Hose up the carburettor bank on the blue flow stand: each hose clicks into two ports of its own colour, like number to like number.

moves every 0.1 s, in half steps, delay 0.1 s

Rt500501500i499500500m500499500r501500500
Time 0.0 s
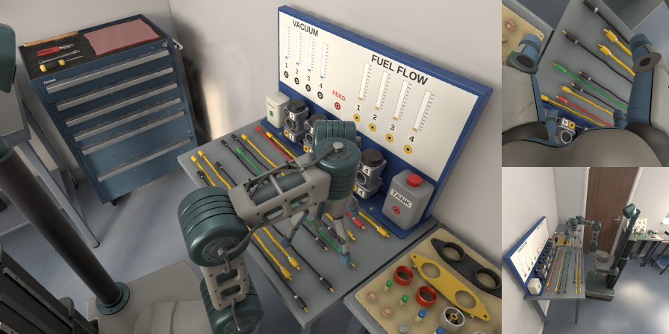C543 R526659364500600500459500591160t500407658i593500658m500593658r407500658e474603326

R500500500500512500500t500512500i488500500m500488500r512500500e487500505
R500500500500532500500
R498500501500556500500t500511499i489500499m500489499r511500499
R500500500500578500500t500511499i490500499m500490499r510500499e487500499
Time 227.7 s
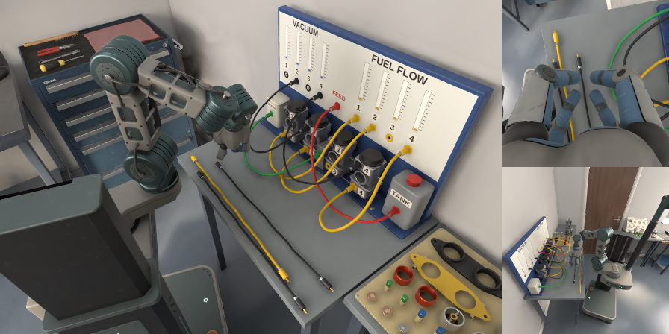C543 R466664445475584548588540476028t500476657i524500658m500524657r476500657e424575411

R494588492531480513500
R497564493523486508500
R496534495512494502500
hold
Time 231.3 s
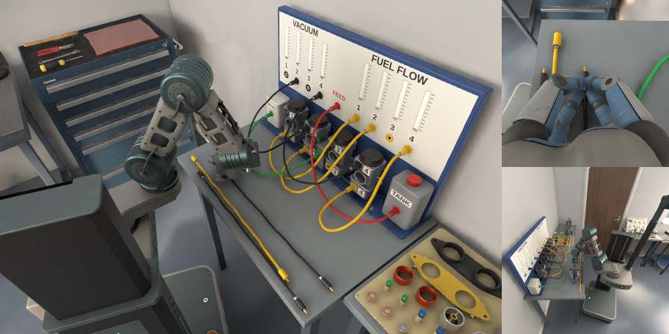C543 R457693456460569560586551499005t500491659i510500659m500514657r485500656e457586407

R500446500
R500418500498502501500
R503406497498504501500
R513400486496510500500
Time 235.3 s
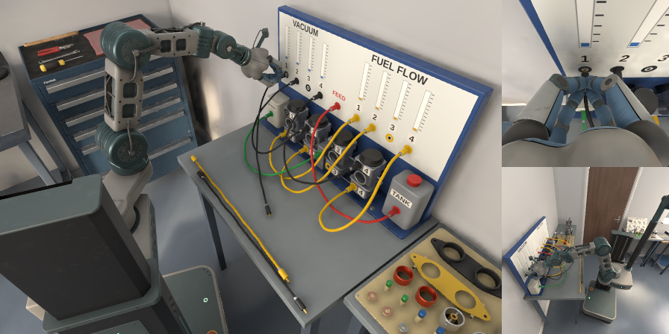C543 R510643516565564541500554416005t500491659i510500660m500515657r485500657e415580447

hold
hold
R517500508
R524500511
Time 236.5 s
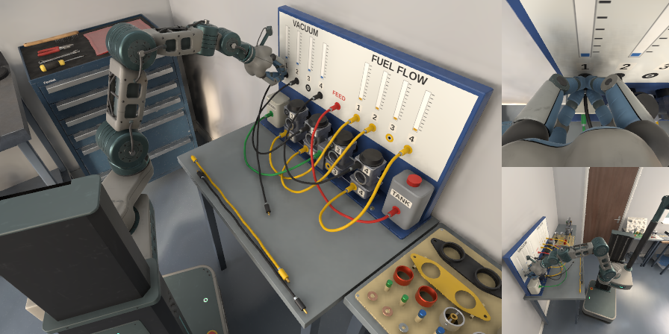C543 R513643518564565541499553416006t500491659i510500660m500516657r484500657e418581448

R499500498t500493499i505500497m500503500r497500500
R497498499t500487499i512500498m500507501r493500501
R497494499t500487500i512500499m500508501r493500501
R491482493r493500501
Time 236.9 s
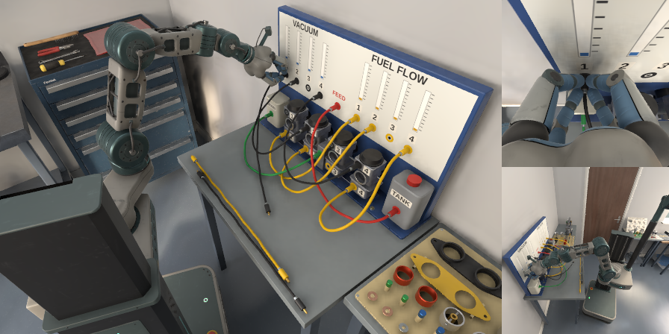C543 R513642518565564541500554416019t500482657i517500657m500520657r480500657e416581447

R479472487r497500500
R454464474500506504500m500501500r499500500
R432464462501512513500r501500500
R413476448502522521500
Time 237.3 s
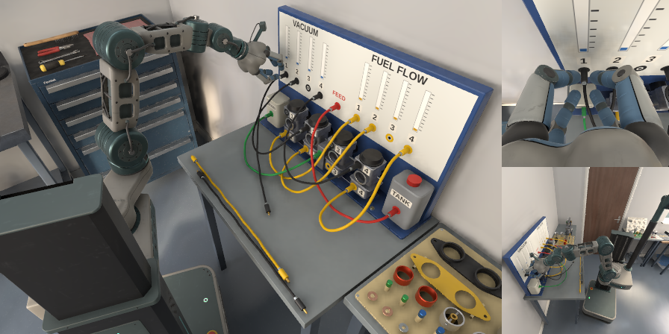C543 R504636512564566539495555416028t500476658i523500658m500524658r476500657e407577442

R409496434503532527500
R423510420503542532500
R444516409503548533500
R471518401503552533500
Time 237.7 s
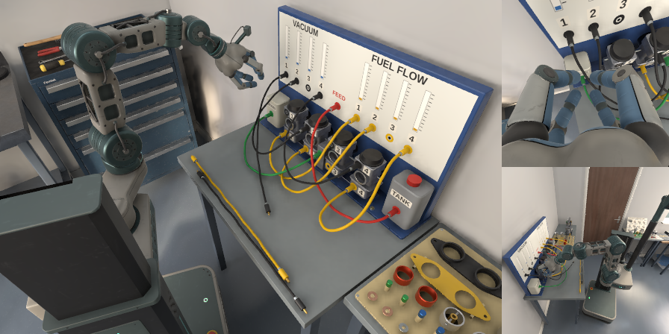C543 R489636498559576526466553422028t500476658i523500658m500524658r477500657e397575437

R492520399503552533500
R505524398503554532500
R510524396501556528500
R510522396499556524500
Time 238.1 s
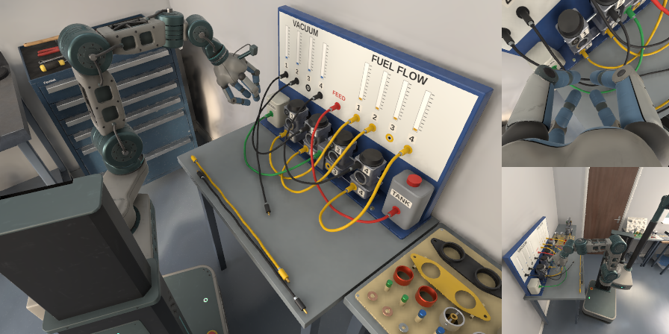C543 R488641474546589506426542448028t500476658i523500658m500524658r477500657e397575434

R511522398497556523500
R511524398495558519500
R511524398494558516500
R509524398490558513500
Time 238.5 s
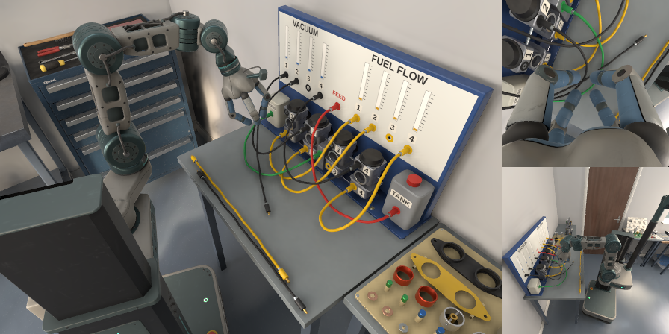C543 R490646454533594490407530478028t500476658i523500658m500524658r477500657e402575435

R510524400487558510500
R509534409483556505500e560516523
R508546421477554501500e561534541
R506566443470550495500e560564564
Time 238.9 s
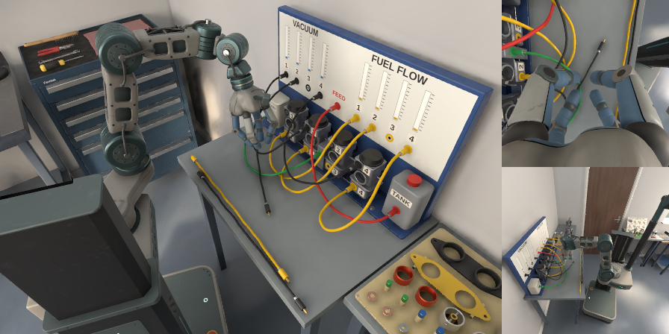C543 R492652433519593470404524516028t500476658i523500658m500524658r477500657e413577438

R505586465464546491500e558600575
R502600484460538487500e552632578
R499606498456530484500e544652577
R498592505463522485500e533642562
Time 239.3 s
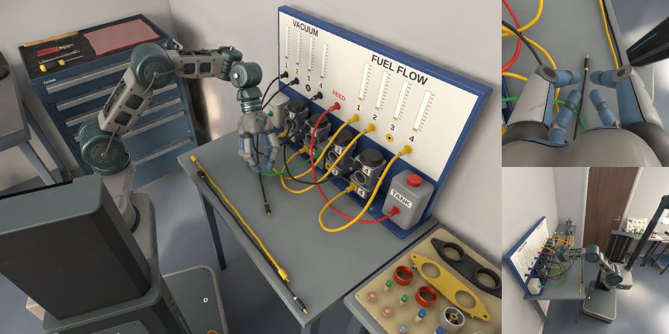C543 R493669426511582443415538537028t500476658i523500658m500524658r477500657e425596451

R499568507471514488500e521610545
R499538503483506492500e511564526
R498514501492502497500e500528511
Re499508503
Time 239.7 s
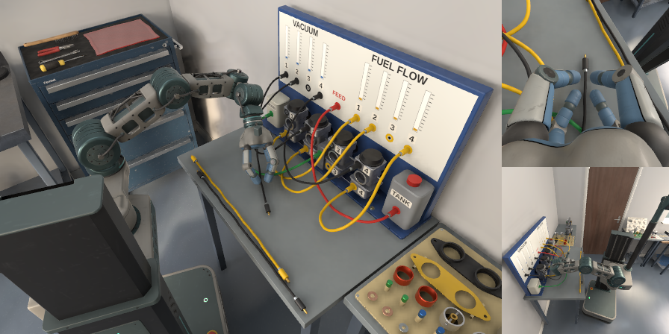C543 R493681426511570429422550538028t500476658i523500658m500524658r477500657e430619461

hold
hold
hold
hold
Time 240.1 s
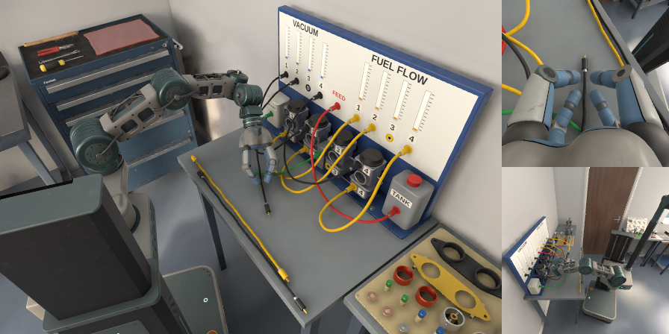C543 R492681426511570429422551537028t500476658i523500658m500524658r477500657e430620462

R506502469
R509508440
R510530431
R507550449
